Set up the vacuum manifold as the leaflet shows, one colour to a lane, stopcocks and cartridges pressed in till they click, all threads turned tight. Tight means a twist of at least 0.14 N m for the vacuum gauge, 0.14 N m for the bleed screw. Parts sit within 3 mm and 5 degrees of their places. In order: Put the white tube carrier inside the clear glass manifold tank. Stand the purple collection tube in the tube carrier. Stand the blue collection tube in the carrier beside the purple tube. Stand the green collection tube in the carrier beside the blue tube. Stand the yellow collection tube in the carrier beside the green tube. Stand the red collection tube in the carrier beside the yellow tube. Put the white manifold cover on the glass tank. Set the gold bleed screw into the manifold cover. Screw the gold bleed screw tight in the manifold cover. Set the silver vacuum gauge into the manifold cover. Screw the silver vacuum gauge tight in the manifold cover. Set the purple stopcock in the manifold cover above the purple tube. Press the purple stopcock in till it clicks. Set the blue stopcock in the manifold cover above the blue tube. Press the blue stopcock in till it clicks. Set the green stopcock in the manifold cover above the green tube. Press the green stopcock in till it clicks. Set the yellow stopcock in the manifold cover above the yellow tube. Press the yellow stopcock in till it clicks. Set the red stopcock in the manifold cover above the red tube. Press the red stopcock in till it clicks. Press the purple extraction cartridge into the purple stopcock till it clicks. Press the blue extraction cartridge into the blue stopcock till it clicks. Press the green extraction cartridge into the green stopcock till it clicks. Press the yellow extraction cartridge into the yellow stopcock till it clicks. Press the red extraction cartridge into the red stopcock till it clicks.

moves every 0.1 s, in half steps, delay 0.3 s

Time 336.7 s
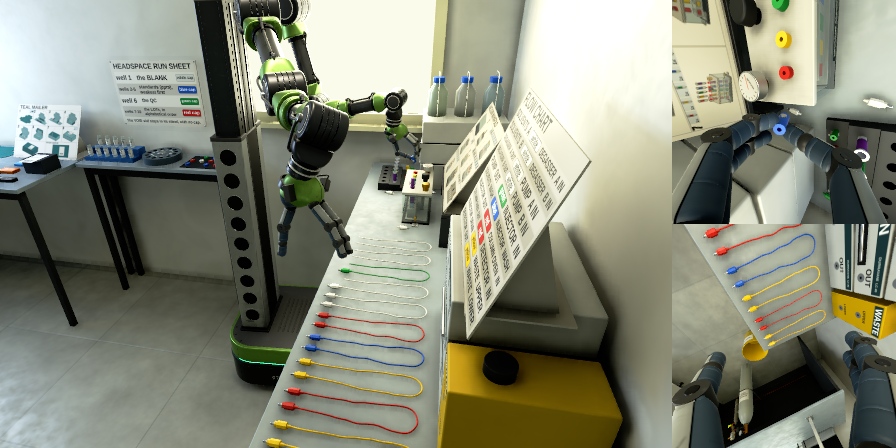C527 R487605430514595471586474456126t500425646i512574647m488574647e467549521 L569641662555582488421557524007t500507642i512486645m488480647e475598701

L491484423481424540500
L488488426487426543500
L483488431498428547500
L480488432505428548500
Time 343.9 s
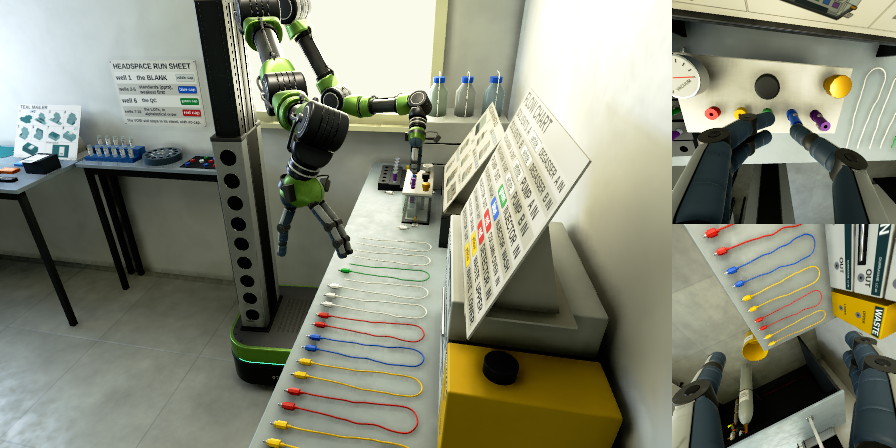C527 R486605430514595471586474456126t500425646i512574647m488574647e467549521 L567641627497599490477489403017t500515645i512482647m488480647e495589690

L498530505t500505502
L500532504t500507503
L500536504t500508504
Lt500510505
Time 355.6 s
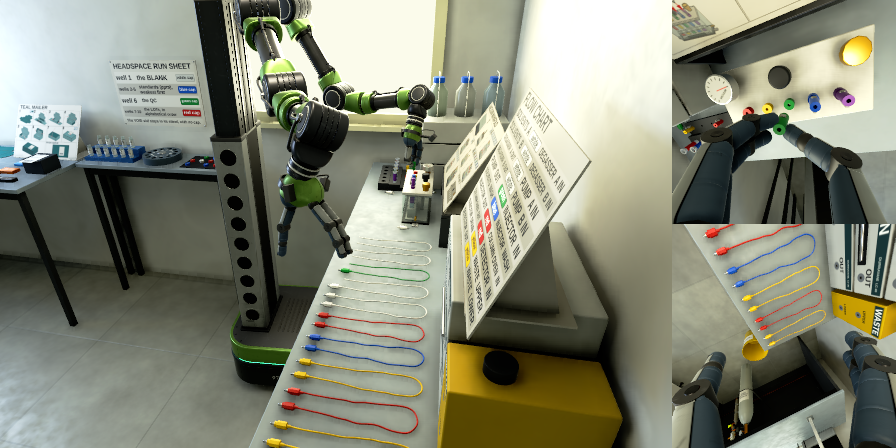C527 R487605430514595471586474456126t500425646i512574647m488574647e467549522 L565637632505598516447517417007t500507642i512486645m488480647e498586684

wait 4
L501506497501482502500
L506512493502466504500
L507518490503456505500
L507520490502458504500
L504520494501468502500
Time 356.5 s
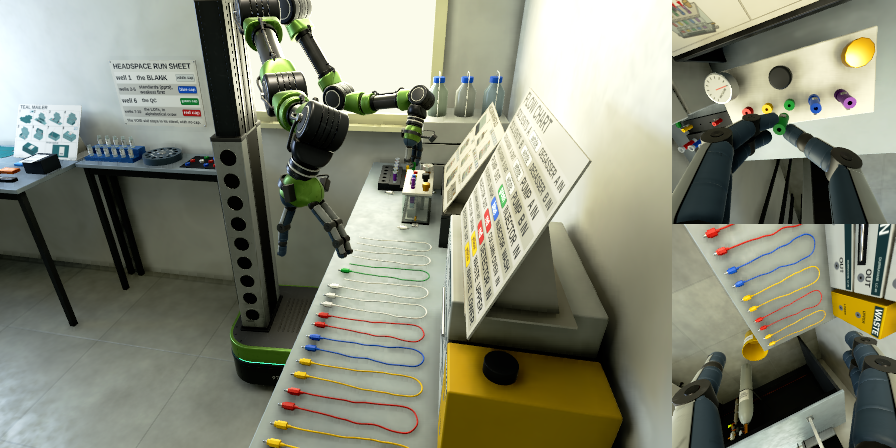C527 R487605430514595471586474456126t500425646i512574647m488574647e467549522 L565638632505598517451517415007t500507642i512486645m488480647e498586684

L503518497500478500500
L500514500
L497510503
hold
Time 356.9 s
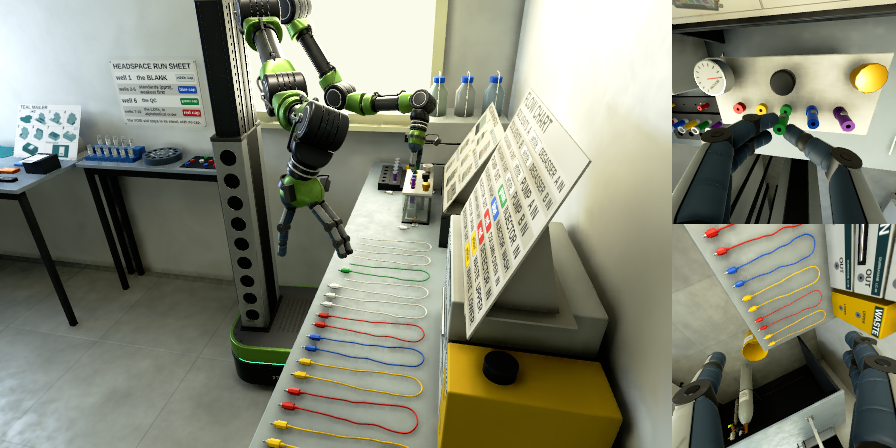C527 R487605430514595471586474456126t500425646i512574647m488574647e467549522 L566642630498598519471517406007t500507642i512486645m488480647e499585683

L496504506500500500500
L497504503
L497504503
L499506503
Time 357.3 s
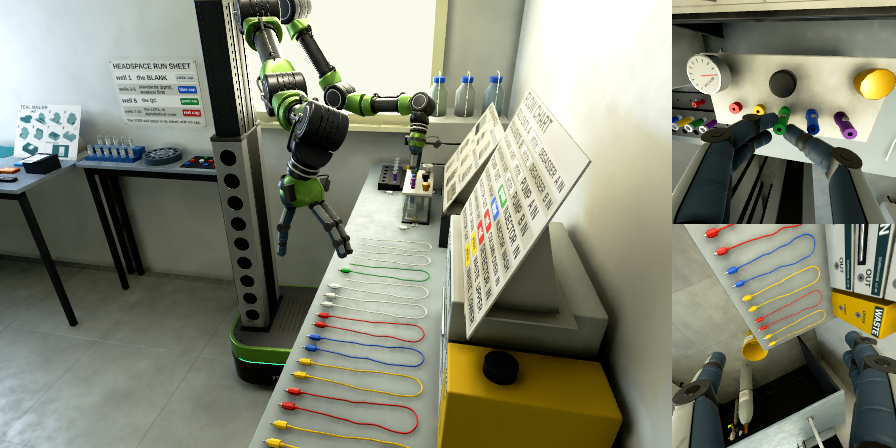C527 R487605430514595471586474456126t500425646i512574647m488574647e467549522 L566643630498598518473517405007t500507642i512486645m488480647e499585683

L499506503
L499508503
L497508503
hold
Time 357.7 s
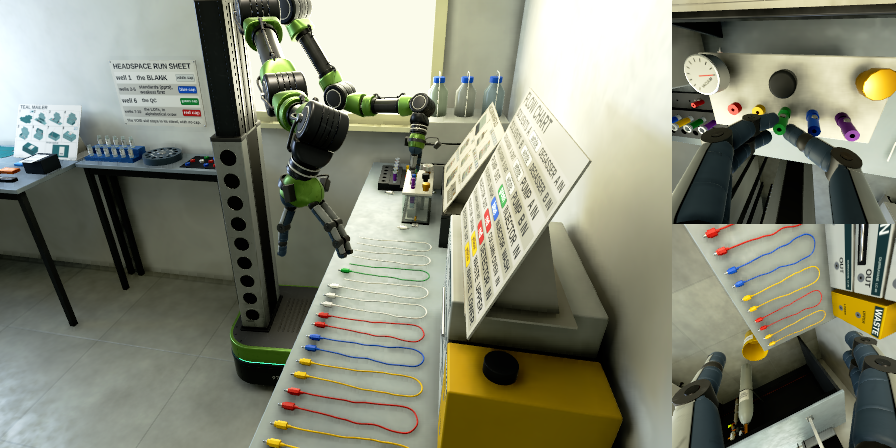C527 R487605430514595471586474456126t500425646i512574647m488574647e467549522 L566644630497598519473517405007t500507642i512486645m488480647e499585683

L497504503
Lt500495498
hold
hold
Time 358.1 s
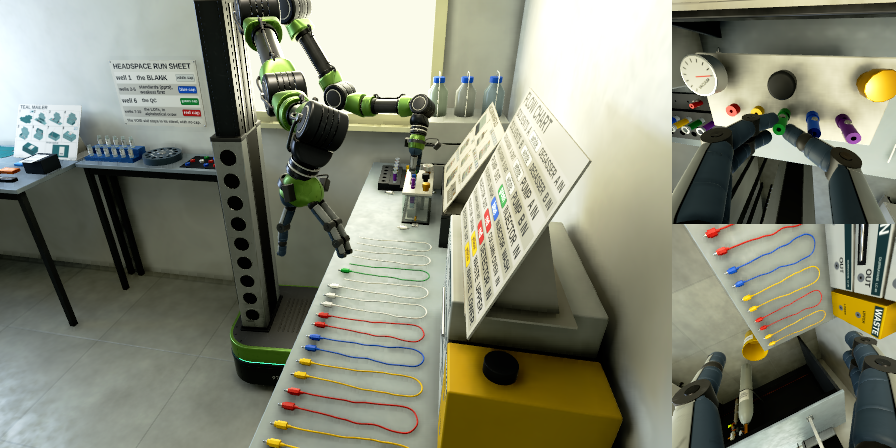C527 R486605430514595471586474456126t500425646i512574647m488574647e467549522 L566645630498598518473517405007t500507642i512486645m488480647e499585683

Lt500504499i500496500
Li500497499
Lt500504499i500497499
Lt500505500i500497499
Lt500508502i500497500
Lt500511504i500500501
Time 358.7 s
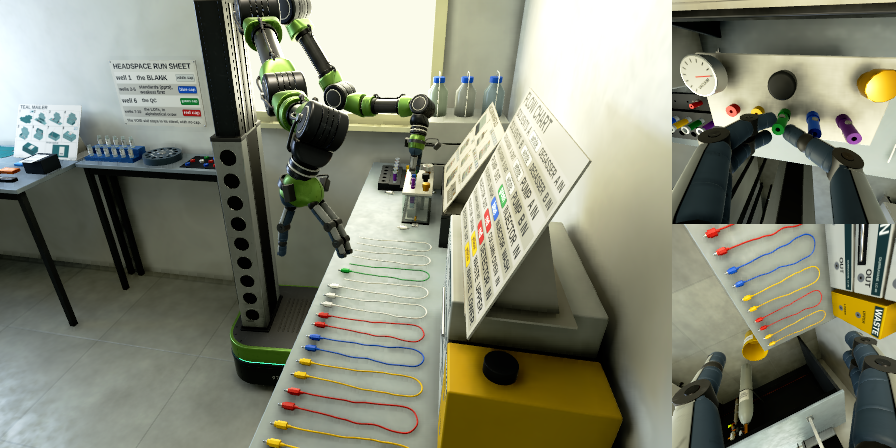C527 R487605430514595471586474456126t500425646i512574647m488574647e467549522 L566645630498598518473517405009t500507640i512482645m488480647e499585683

Lt500509504
hold
Lt500507503
Lt500506503i500501500
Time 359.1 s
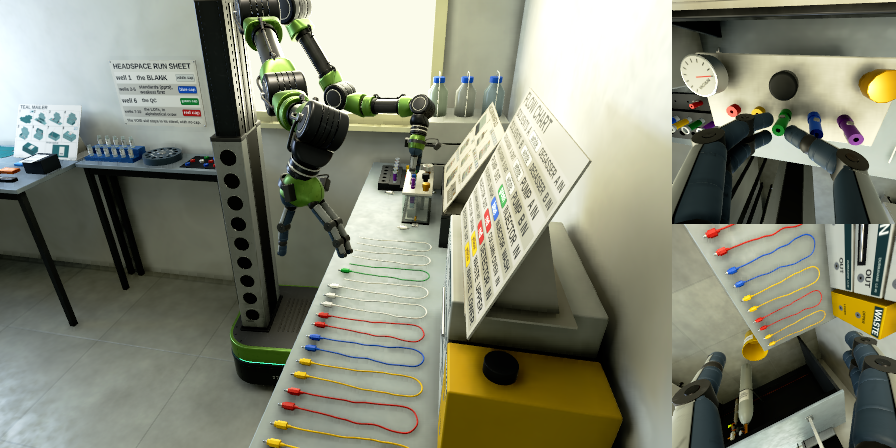C527 R487605431514595471586474456126t500425646i512574647m488574647e467549521 L566645631498598518473517405013t500510640i512480645m488480647e499585683

Lt500505503
Lt500504503
hold
Lt500505503
L496496502496500500500t500508504
L497486503487500501500t500511504
L500476509476500500500t500512504
